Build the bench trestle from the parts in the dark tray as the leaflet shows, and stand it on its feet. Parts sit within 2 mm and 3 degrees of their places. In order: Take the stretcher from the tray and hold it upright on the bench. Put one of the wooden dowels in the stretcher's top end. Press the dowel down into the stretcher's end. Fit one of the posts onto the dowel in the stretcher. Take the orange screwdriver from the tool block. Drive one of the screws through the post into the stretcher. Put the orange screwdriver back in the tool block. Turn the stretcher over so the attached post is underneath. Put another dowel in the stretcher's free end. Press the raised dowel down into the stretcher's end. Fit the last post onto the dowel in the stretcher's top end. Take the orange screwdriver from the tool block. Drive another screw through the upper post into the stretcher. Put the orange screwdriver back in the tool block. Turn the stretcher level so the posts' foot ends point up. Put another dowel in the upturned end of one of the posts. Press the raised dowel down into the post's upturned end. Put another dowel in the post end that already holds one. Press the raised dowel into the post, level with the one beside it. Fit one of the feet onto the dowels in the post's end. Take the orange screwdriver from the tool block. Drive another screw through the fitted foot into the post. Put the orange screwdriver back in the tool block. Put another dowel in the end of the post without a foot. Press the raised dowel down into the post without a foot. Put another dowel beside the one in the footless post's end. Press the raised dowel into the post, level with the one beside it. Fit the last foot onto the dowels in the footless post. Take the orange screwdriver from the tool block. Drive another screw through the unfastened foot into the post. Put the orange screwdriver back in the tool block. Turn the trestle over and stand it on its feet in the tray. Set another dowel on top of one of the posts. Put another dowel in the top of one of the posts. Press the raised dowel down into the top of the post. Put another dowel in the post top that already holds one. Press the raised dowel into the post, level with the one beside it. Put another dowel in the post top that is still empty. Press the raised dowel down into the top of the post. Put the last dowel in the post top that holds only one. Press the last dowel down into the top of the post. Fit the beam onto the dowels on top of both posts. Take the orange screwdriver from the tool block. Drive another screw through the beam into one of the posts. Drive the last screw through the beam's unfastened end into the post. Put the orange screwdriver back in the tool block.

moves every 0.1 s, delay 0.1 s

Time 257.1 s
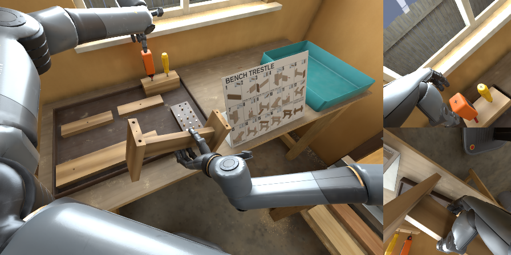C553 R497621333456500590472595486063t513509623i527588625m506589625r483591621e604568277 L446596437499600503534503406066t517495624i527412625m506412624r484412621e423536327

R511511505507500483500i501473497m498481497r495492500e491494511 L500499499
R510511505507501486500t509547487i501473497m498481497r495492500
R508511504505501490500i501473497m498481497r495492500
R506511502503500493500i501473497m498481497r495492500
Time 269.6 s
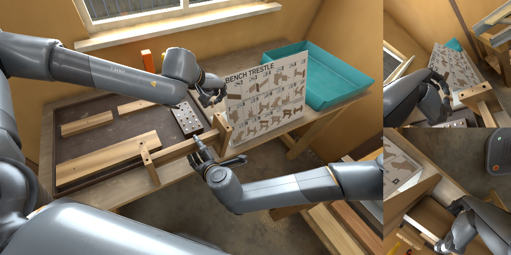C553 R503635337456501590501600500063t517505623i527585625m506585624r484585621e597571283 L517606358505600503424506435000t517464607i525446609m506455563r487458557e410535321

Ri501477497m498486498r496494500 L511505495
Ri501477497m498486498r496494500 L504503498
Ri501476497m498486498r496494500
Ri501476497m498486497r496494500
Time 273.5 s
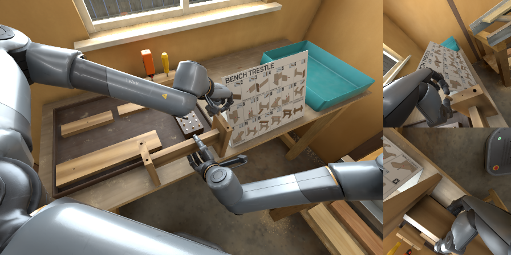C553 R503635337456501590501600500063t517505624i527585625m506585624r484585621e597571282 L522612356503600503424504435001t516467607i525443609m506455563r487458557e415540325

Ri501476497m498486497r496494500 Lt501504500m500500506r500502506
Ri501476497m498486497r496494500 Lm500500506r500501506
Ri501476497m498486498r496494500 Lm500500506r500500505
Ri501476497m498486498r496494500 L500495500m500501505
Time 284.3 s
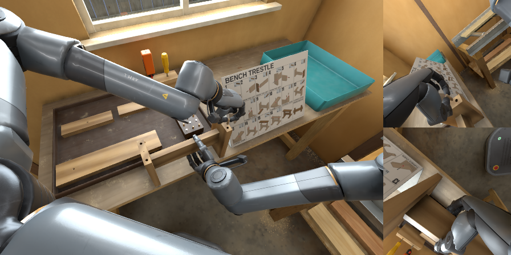C553 R503635336456501590501600500063t517505624i527585625m506585625r484585621e597571283 L528608343505600502410505457000t517464607i525446609m506455563r486457556e418533325

Ri501477497m498486497r496494500
Ri501477497m498486497r496494500
Ri501477497m498486498r496494500
Ri501477497m498486498r496494500
Ri501477497m498486498r496494500
Ri501477497m498486497r496494500
Ri501477497m498486497r496494500 L500501500498500500500
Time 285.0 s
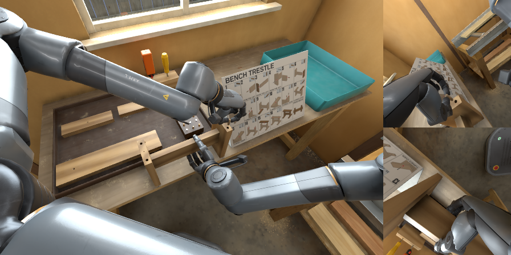C553 R503635337456501590501600500063t517505624i527585625m506585625r484585621e597571283 L528608342505600502410506457000t517464607i525446609m506455563r486457556e418533326

Ri501477497m498486497r496494500 L500502500496500501500
Ri501477497m498486498r496494500 L501502500495500501500
Ri501477497m498486498r496494500 L501503500494500501500
Ri501477497m498486498r496494500 L500504501
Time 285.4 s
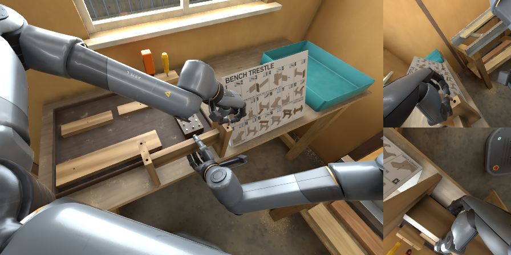C553 R503635337456501590501600500063t517505623i527585625m506585624r484585621e597571283 L528609342504600498410503457000t517464607i525446609m506455563r486457556e419532326

Ri501477497m498486497r496494499 L500504501
Ri501477497m498486497r496494499 L499505500
Ri501477497m498486497r496494500 L499504500
Ri501477497m498486498r496494500 L500504500
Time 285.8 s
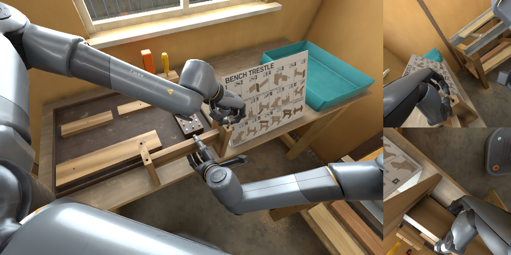C553 R503635337456501590501600500063t517505623i527584625m506585624r484585621e597571282 L528610342504600494410501457000t517464607i525446609m506455563r486457556e420533326

Ri501477497m498486498r496494500 L501504501
Ri501477497m498486498r496494500 L500504501
Ri501477497m498486497r496494500 L500504501
Ri501477497m498486497r496494500 L500504501
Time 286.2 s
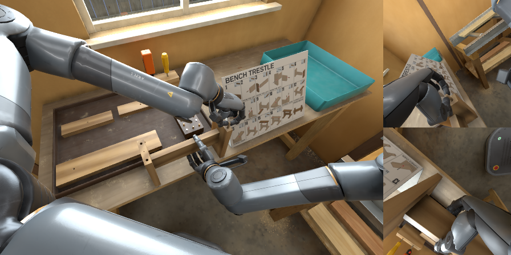C553 R503635337456501590501600500063t517505624i527585625m506585625r484585621e597571282 L528612342504600494410501457000t517464607i525446609m506455563r486457556e420534327

Ri501476497m498486498r496494500 L500504501
Ri501476497m498486498r496494500
Ri501477497m498486498r496494500
Ri501477497m498486497r496494500
Ri501477497m498486497r496494500 L500503501
Ri501476497m498486497r496494500
Ri501477497m498486498r496494500
Ri501477497m498486498r496494500 L500501501
Ri501477497m498486498r496494500
Ri501477497m498486497r496494500
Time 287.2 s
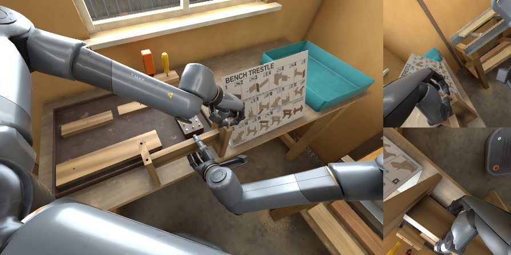C553 R503635337456501590501600500063t517505624i527585625m506585625r484585621e597571283 L528612342504600494410501457000t517464607i525446609m506455563r486457556e420534327

Ri501477497m498486497r496494500
Ri501477497m498486497r496494500
Ri501477497m498486498r496494500 L500500501
Ri501477497m498486498r496494500
Ri501477497m498486498r496494500
Ri501477497m498486497r496494499
Ri501477497m498486497r496494499 Lt501497499i500504498
Ri501477497m498486497r496494500 Lt500499500i500501500
Ri501477497m498486498r496494500 Lt500501500i500499500
Ri501477497m498486498r496494500 Lt500502500i500498500
Ri501477497m498486498r496494500 Lt500502500i500498500
Ri501477497m498486497r496494500 Lt500503500i500497500
Ri501477497m498486497r496494500 Lt501507500i501492500m500501503r500501503
Ri501477497m498486497r496494500 Lt501505500m500500506r500502506
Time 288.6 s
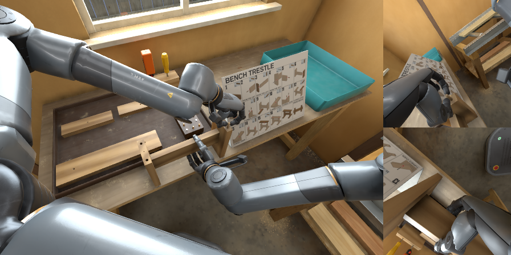C553 R503635337456501590501600500063t517505624i527585625m506585624r484585621e597571283 L528612342504600494410501457001t516467608i525443609m506455563r486457556e420534327

Ri501477497m498486498r496494500 Lm500500506r500503507
Ri501477497m498486498r496494500 Lm500500506r500501506
Ri501477497m498486498r496494500 L500498500m500500505r500500504
Ri501477497m498486497r496494500 L500493500m500501504r500500503
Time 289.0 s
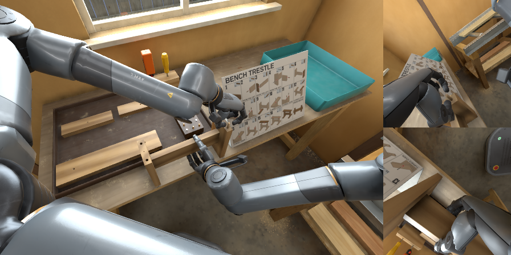C553 R503635337456501590501600500063t517505624i527585625m506585625r484585621e597571283 L528612342504600494410501457009t517472608i525436609m506456570r487460564e420534327

Ri501477497m497486497r496494500 L498489501m500500503
Ri501477497m497486497r496494500 L492492500500500499500
Ri501477497m497486498r496494500 L488497499m500500501
Ri501477497m497486498r496494500 L488500499
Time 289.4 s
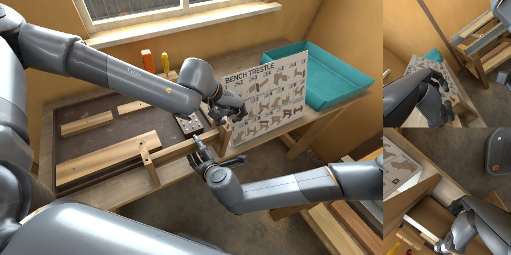C553 R503635336456501590501600500063t517505623i527585625m506585624r484585621e597571283 L527609342504600494410502457009t517472608i526436609m506456575r487460566e418532325

Ri501477497m497486498r496494500 L493502499
Ri501477497m497486497r496494500 L497504500
Ri501476497m497486497r496494500 L499505501
Ri501476497m497486497r496494500 L499509501
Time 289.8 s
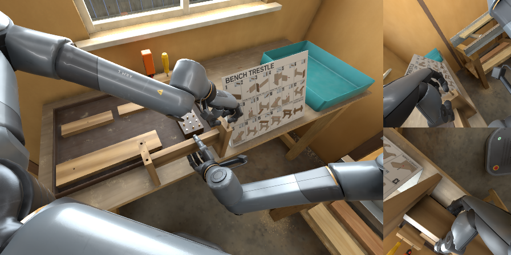C553 R503635337456501590501600500063t517505624i527585625m506585625r484585621e597571283 L524609341505600494410502457009t517472608i526436609m506456575r487460566e415532324

Ri501477497m497486498r496494499 L499512501
Ri501477497m497486498r496494499 L499514501
R501506499i501476497m497486498r496494500 L498516501
Ri501476497m497486497r496494500 L498518501i500498503
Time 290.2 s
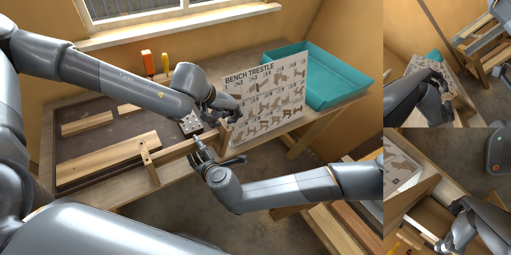C553 R503636337456501590501600500063t517505624i527585625m506585625r484585621e597571283 L524611341506600495410503457008t517472608i525437606m506456575r487460566e415534324

Ri501476497m497486497r496494500 L497520500i500497505
Ri501476497m497486497r496494500 L496522500
Ri501476497m497486498r496494500 L496522500i500496507
Ri501476497m497486498r496494500 L496521500i500495508
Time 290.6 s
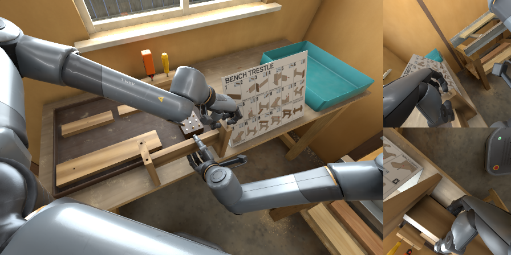C553 R503636337456500590501600500063t517505624i527585625m506585624r484585621e597571283 L525613342507600496410505457008t517472608i525438604m506456575r487460566e415536325

Ri501476497m497486498r496494500 Li500494509
Ri501476497m497486497r496494500 Li501492510
Ri501476497m497486497r496494500 Li501491511
Ri501476497m497486497r496494500 Li501490512
Ri501476497m497486498r496494500
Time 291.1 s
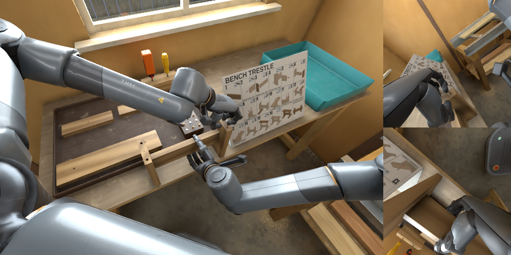C553 R503636337456500590501600500063t517505624i527585625m506585624r484585621e597571283 L525613342508600496410505457007t517472608i525439605m506456575r487460566e415537325

Ri501476497m497486498r496494500 L495516500i501489511
Ri501476497m497486498r496494500 L495507500i501489510
Ri501476497m497486497r496494499 L496498500i501489509e504488500
Ri501476497m497486497r496494499 L498491501i501490506e503485499
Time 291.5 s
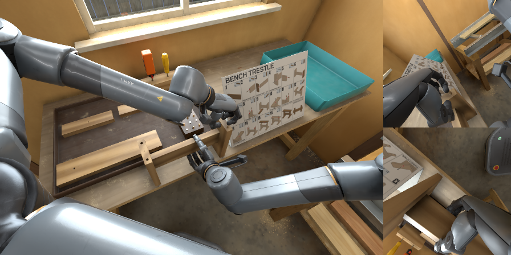C553 R503636337456500590501600500063t517505624i527585625m506585625r484585621e597571283 L524612342507600495410504457008t517472608i525437610m506456575r487460566e414535325

Ri501476497m497486497r496494500 L501484502
Rt505552487i501477497m497487498r496494500 L501479501i500501497
Ri501477497m497487498r496494500 L500480500i500507494
Ri501477497m497487498r496494500 L500489500
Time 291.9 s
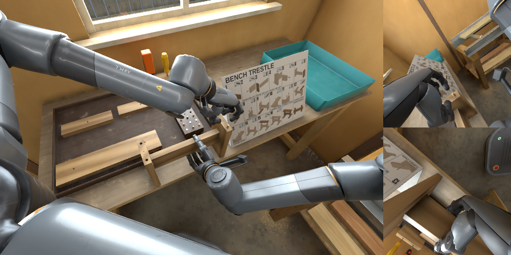C553 R503635336456501590501600500063t517505623i527584625m506585624r484585621e597571282 L524605341505600494410502457013t517472608i526429615m506456575r487460566e414529323

Ri501477497m497486498r496494500 Li500504497
Ri501477497m497486498r496494500
Ri501477497m497486498r496494500 Li500501499
Ri501477497m497486497r496494500
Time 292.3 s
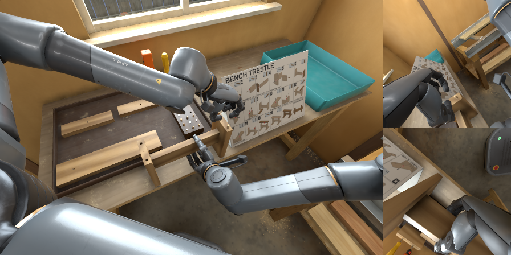C553 R503635336456501590501600500063t517505623i527584625m506585625r484585621e597571283 L524603341505600494410502457009t517472608i526435609m506456575r487460566e414527322

Ri501477497m497486497r496494500
Ri501477497m497486497r496494500 L499501501
Ri501477497m497487498r496494500
Ri501477497m497487498r496494500
Ri501477497m497487498r496494500 L500501501
Ri501477497m497486498r496494499
Ri501477497m497486497r496494499
Ri501477497m497486497r496494500 Lt500502502i500497504m500500502
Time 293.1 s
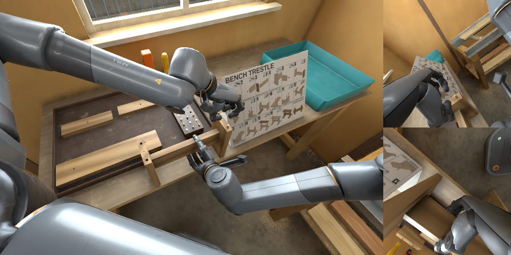C553 R503636337456501590501600500063t517505624i527584625m506585625r484585621e597571283 L524603341505600494410502457009t517472608i526436609m506456575r487460566e414527322

Ri501477497m497486497r496494500 Lt499511511i501486513m500498517r500501510
Ri501477497m497487498r496494500 Lt499526516i502471516m500479539r500492535
Ri501477497m497487498r496494500 Lt500533512i503467510m500455545r498467551
Ri501477497m497487498r496494500 Lt501528504i502474501m500446531r496441542
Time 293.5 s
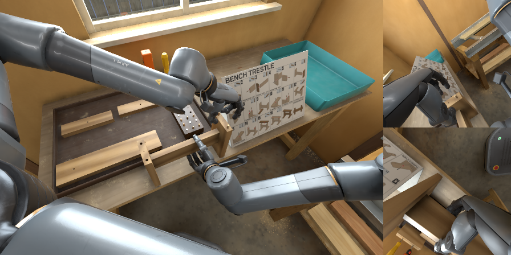C553 R503636337456501590501600500063t517505624i527584625m506585624r484585621e597571283 L524603341505600494410502457043t516489622i527412625m506447606r487459591e414527322

Ri501477497m497487498r496494500 Lm500457510r496447519
Ri501477497m497486498r496494500 Lt500508498m500477500r497470503
Ri501477497m497486498r496494500 Lr499484498
Ri501477497m497486497r496494500
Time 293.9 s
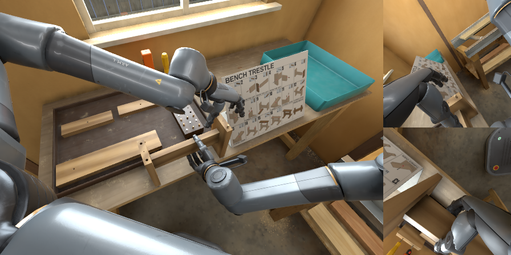C553 R503636337456501590501600500063t517505624i527584625m506585625r484585621e597571283 L524603341505600494410502457096t517511623i529394623m506396625r483402622e414527322

Ri501477497m497486497r496494500 L499500502t500499500i499505501m500501499r500499499
Ri501477497m497486497r496494500 L488499507t500493502i499511502m500507500r501508499
Ri501477497m497487498r496494500 L474497514t500489502i499515501m500512500r501511500
Ri501477497m497487498r496494499 L460495521t500485501i499511500m500512500r501511500
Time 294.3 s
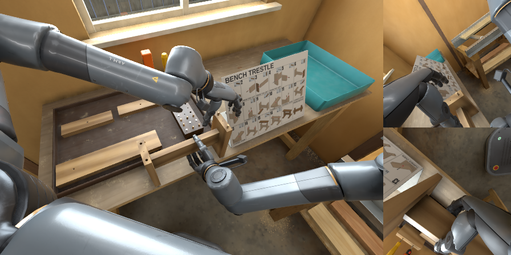C553 R502636336456501590501600500063t517505624i527584625m506584624r484585621e597571282 L520602343505600494410502457092t517509623i528402625m506398625r483401621e412527321

Ri501477497m497487498r496494499 L450494525i500503500m500510500r500505500
Ri501477497m497487497r496494500 L446494528500498501500t500497500i500502500m500505500r500505500
Ri501477497m497487497r496494500 L447494528500495501500t500499500m500501500
Ri501477497m497487498r496494500 L448495530500489501500t500491500i499507500m500502500e479494473
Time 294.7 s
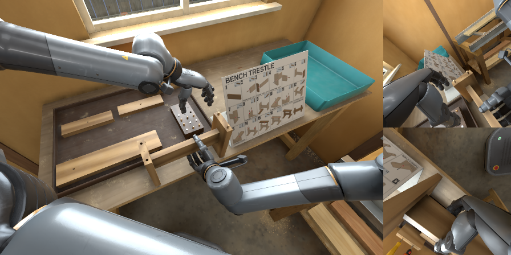C553 R503636337456501590501600500063t517505624i527584625m506585625r484585621e597571283 L502600352505600495410502456071t517497624i528409625m506409625r483408621e400523310

Ri501477497m497487498r496494500 L449496531499483501500t499500500i500499500m500501500r500501500
Ri501477497m497487498r496494500 L450496531499477502500t500491500i500505500m500505500
Ri501477497m497486498r496494500 L452498531500472502500t500503500i500498500m500501500
Ri501477497m497486498r496494500 L457499530500469502500
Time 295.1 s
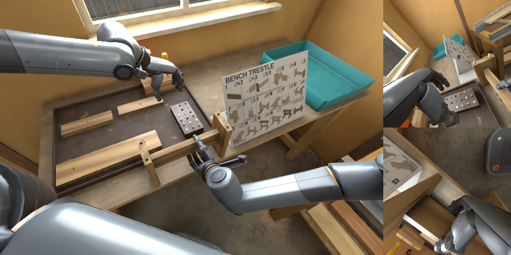C553 R503635337456501590501600500063t517505624i527584625m506585624r484585621e597571283 L477598367505600495427500432061t517491624i527414625m506412625r484410621e392522299

Ri501477497m497486498r496494500 L462500528500468502500m500498500
Ri501477497m497486497r496494500 L465500526501468502500
Ri501477497m497486497r496494500 L468500525501468502500
Ri501477497m497487497r496494500 L469503525501468502500
